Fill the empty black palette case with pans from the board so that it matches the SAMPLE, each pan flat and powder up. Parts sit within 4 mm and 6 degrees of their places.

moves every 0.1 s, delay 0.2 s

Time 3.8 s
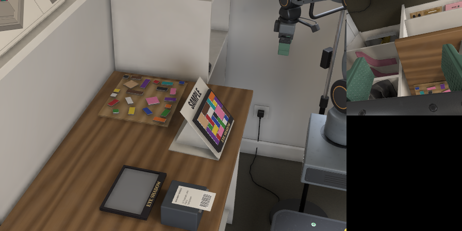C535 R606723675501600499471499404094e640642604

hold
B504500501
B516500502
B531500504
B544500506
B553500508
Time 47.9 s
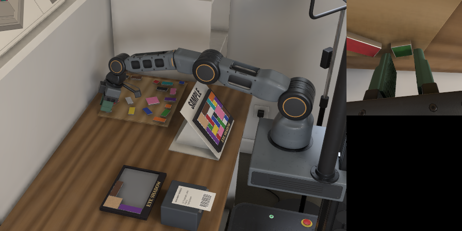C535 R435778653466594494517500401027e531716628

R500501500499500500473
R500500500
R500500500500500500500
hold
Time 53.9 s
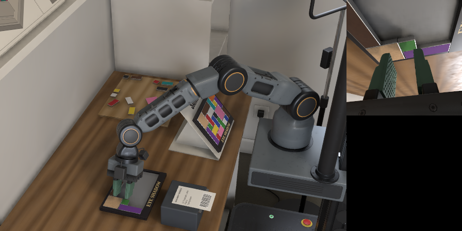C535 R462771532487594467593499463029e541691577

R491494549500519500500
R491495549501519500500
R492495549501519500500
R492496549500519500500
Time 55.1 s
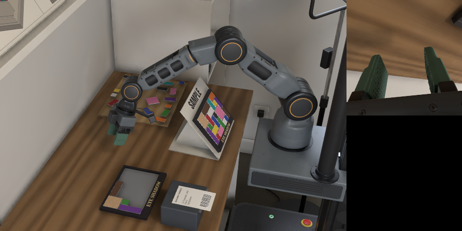C535 R451766595467594488533500406052e543681601

R492501550501519500500
R493501550501519500500
R493501549500519500500
R492502549500520500500
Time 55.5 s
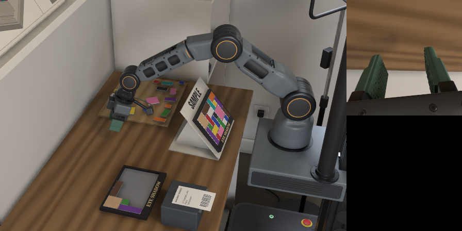C535 R447766616466594498506500400052e542684609

R492502550501520500500
R493502550501519500500
R493503549500519501500
R493504548500519501500
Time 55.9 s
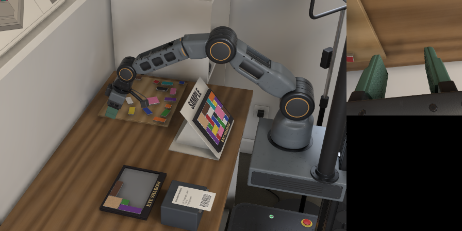C535 R444767638467594509476501403052e538690616

R493505547500518500500
R494506544501517500500
R495508538501514500500
R496508530500511500500
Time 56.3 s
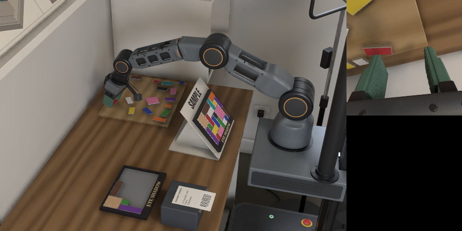C535 R441770658470594517451501413052e535701624

R497508521500508500500
R498508512501505501500
R499505505
hold
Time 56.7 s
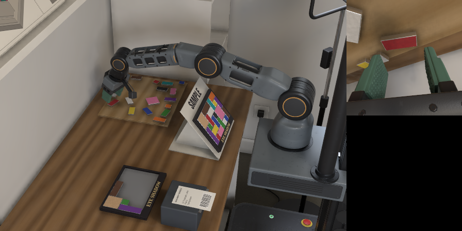C535 R440773667472594521440501420052e532711628

R500500500500500500500
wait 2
R500504500
R500508500499500500500
R500510500
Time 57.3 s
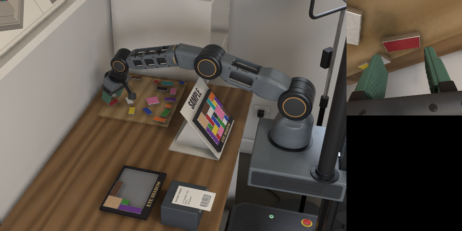C535 R440774668472594522440501420052e532711628

R500509500
R500507499
R500504500
R500501500
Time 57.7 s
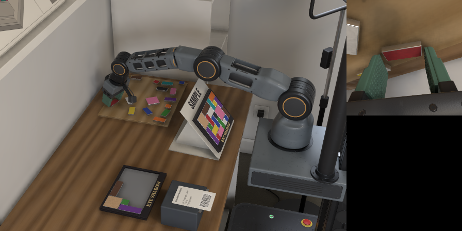C535 R440778668472594521440500420052e532713628

hold
R500500500500500500460
R500500500500500500460
R500500500500500500460
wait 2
R500499500500500500490
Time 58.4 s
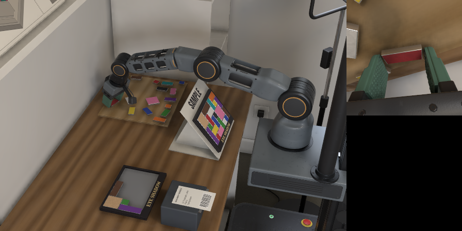C535 R440778668472594521440500420049e532713628

R500499500500500500490
R500500500500500500490
hold
R500500500
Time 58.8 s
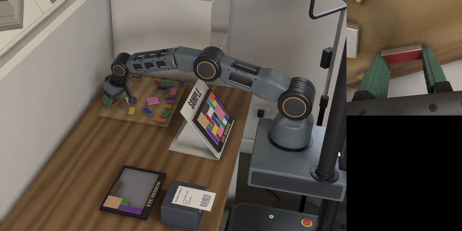C535 R440778668472594521440500420046e532713628

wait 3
R501493497500499500500
R501487493500497500500
R503484481500492500500
R505487468500487499500
R507488456500482499500
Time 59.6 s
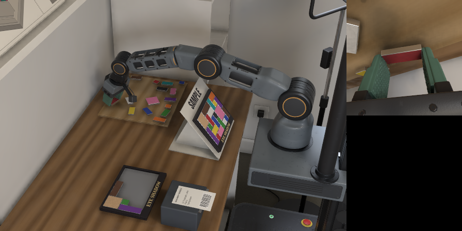C535 R440775665471594520443500418046e533707627

R508491448500479500500
R508493445500478500500
R508494444500478500500
R509495444500477499500
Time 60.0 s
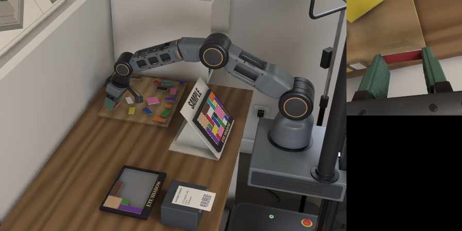C535 R443770646467594512467500406046e537692618

R509496444499477499500
R508497445499477500500
R508498444500477500500
R509499443500477500500
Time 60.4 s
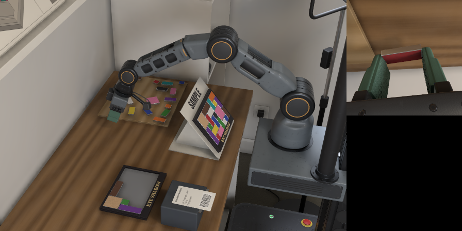C535 R447768622466594500500500400046e541685610

R509499444499477499500
R509499445499477499500
R510500445500477500500
R510501444500477500500
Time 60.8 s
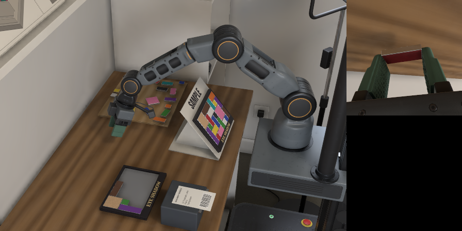C535 R451768598468594488534500406046e543682602

R510501444499478500500
R510502444499478500500
R510503445500477500500
R510503445500477500500
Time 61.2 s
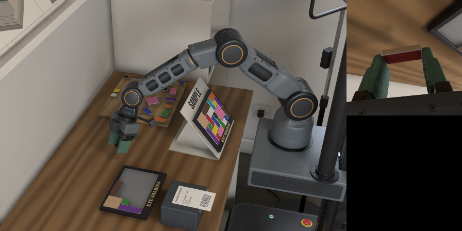C535 R455768574474594478563500423046e543682593

R509504446499478500500
R509505448499478500500
R509507452499480500500
R508507460499483500500
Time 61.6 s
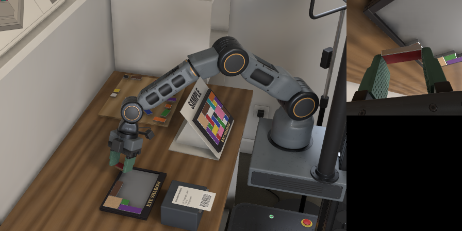C535 R459770550483594470586499448046e542687584

R506508468500487500500
R504508479500491500500
R502508488500495500500
R501505495
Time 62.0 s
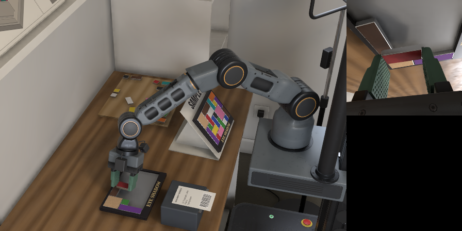C535 R463773534490594467595499469046e540692578

hold
hold
hold
hold
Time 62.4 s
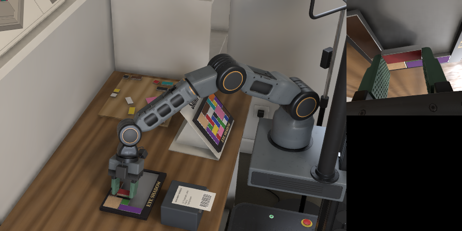C535 R463775532491594467596499472046e540693577

R499502500
R499504500
R499505500
R499503500
hold
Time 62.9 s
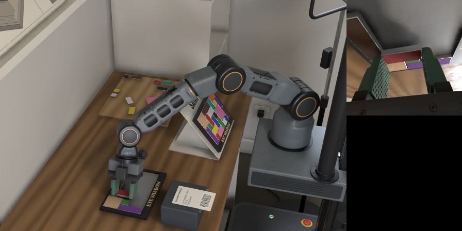C535 R463776532491594467596499472046e540694577

R499500500500499500510
R499500500499499500505
hold
R500500500
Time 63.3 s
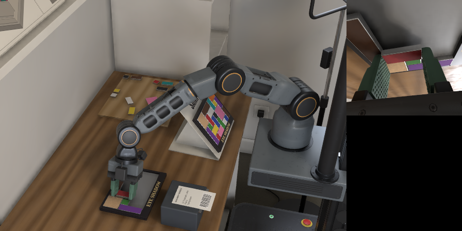C535 R462777532492594466596499473051e539695577

hold
hold
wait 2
R500493503501500500500
R500487508501499500477
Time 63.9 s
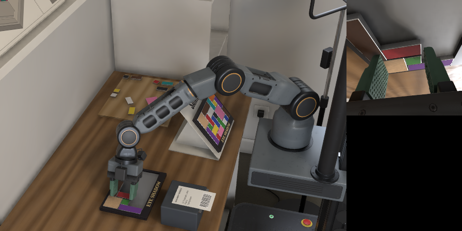C535 R462777532492594466596499473051e539695577

R500485521502498500500
R499487535504496499500
R498489547506494498500
R498492553506493498500
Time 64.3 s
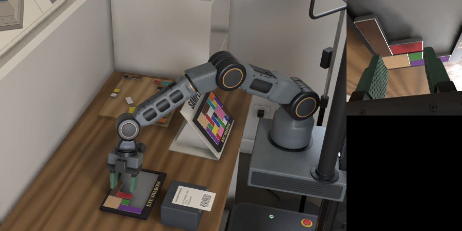C535 R462771541493595469597499476051e540691581

R499494557507493499500
R499495558507493499500
R498496557507493499500
R498498557507493499500
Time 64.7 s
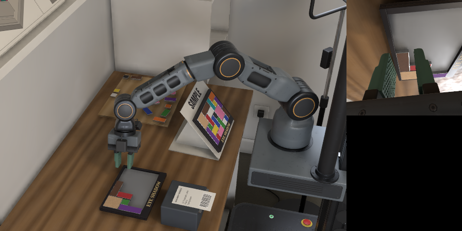C535 R461768564498597477599499486028e540687590

R498498558507493500500
R498498558507493500500
R498499557507493500500
R498499557507493500500
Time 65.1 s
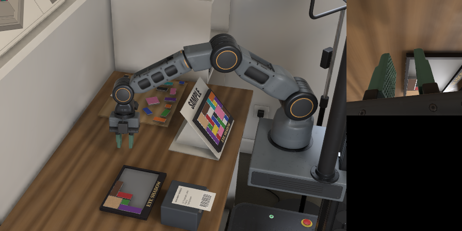C535 R460767589500599486600499497028e540686599

R498500558507493500500
R497500558508493500500
R497501558508493500500
R497501557507493501500
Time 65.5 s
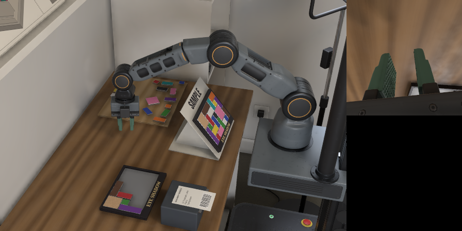C535 R459767614501600497600499507028e539688608

R498502558507492501500
R498503558507493501500
R497504557507493501500
R497504557507493502500
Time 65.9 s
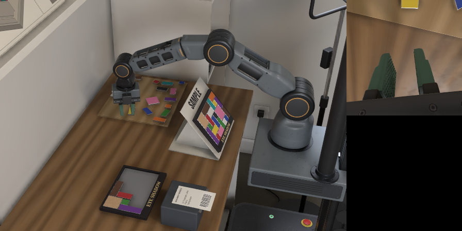C535 R458768638500600506598499518028e537692617

R497505555507493502500
R497506551506494502500
R497508542505495502500
R498508533504496501500
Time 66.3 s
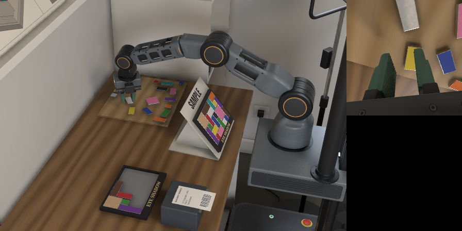C535 R457770662497599515596499528028e536699626

R499508522503497501500
R499508514502498501500
R500505506
hold
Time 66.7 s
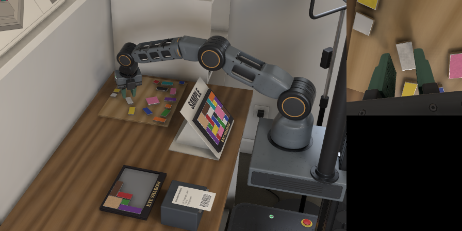C535 R457774673494598519595499532028e535705631

hold
hold
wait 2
R500505500
R500509499
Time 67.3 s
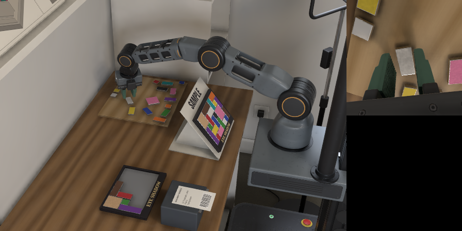C535 R457774673494598519595499533028e535705631

R500511499
R500509500
R500506500
R500503500
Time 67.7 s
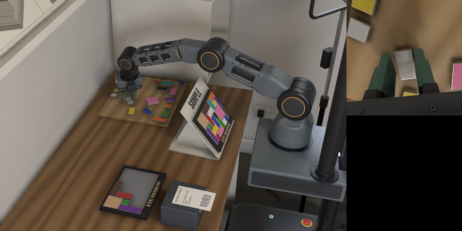C535 R457778673494598519595499533028e535706631

R500501500
R500501500500500500472
hold
hold
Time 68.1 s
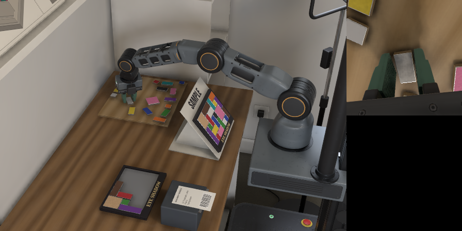C535 R457779673494598519595499533028e535707631

hold
hold
hold
hold
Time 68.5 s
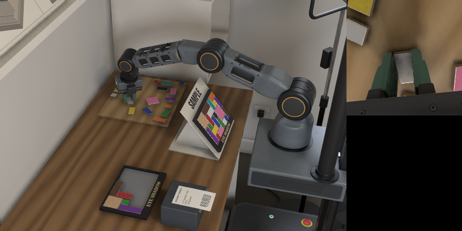C535 R457779673494598519595499533022e535707631

hold
R500493498500501500500
R500486493
R501483480500503500500
R502486466500505499500
R503488454500506500500
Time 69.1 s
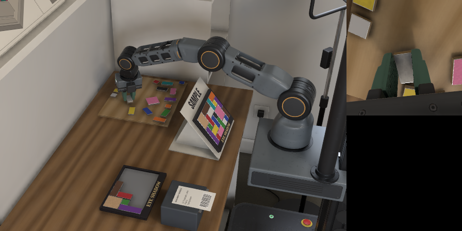C535 R457775669494598520595499530022e536702629

R503491447500507500500
R503493445500508500500
R503494444500508500500
R504495443499508500500
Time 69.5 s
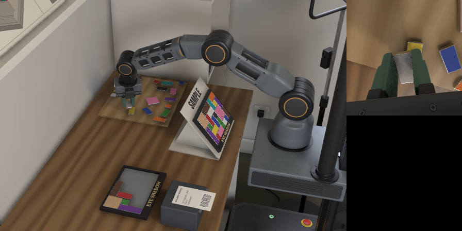C535 R458770648496598521598499520022e537692618

R504497443499508500500
R503498443500508499500
R503498444500507499500
R503499444499507500500
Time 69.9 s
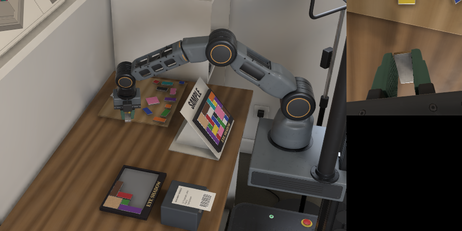C535 R459769623499598521600499509022e539688607

R503500444499508500500
R503500444500508500500
R503501444500508500500
R504502444500508500500
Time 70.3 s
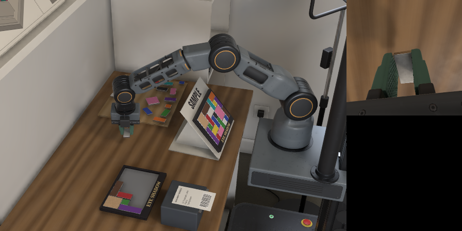C535 R461768599501598522600499497022e539688596

R503503443499508500500
R503503444499507500500
R503504445500507500500
R503505446500507500500
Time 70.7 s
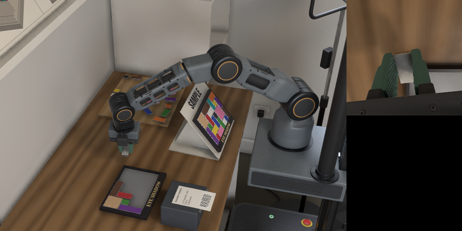C535 R462769575504598521599499485022e538692585

R503507450500507500500
R503508458499506500500
R502509467499505500500
R501509478500503500500
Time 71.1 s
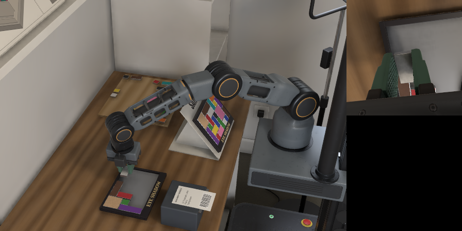C535 R464772554506598521597500476022e537701574

R500509487500502500500
R500505495
R500502499
hold
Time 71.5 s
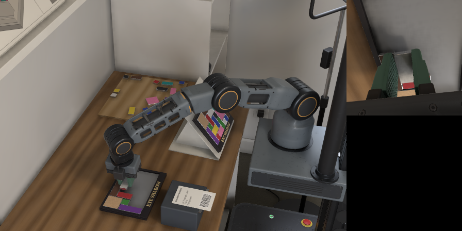C535 R464776547506598521596500472022e536707571

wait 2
R500501500
R500504500
R500504500
R499503500
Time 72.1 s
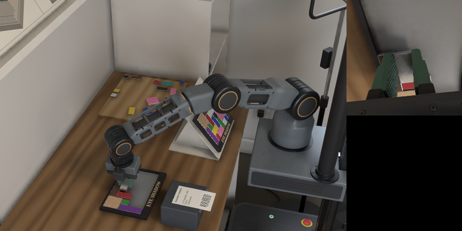C535 R464776547506598521596500472022e536707571

R499502499
R498501498
hold
R500499500500499500510
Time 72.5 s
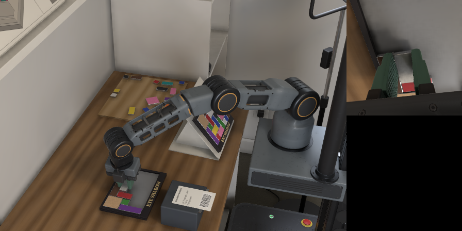C535 R463777547506598521596500472022e536709570

R501500501500499500505
R500500500500500500500
hold
hold
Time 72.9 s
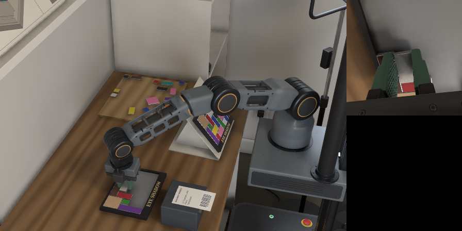C535 R463777547506598521596500473022e536709570

hold
hold
hold
hold
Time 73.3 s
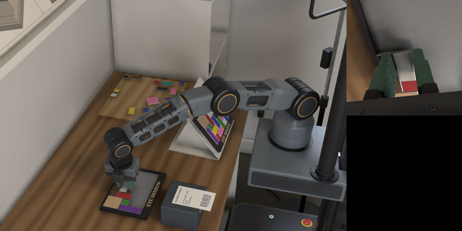C535 R463777547506598521596500473027e536709570

hold
R500492501
R501483503500501500500
R502474511499503500500
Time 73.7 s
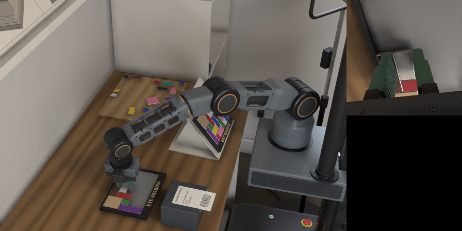C535 R463776547507598521596499473027e536709570

R505470520499505500500
R507468533499509500500
R509471543499512500500
R510476550498513501500
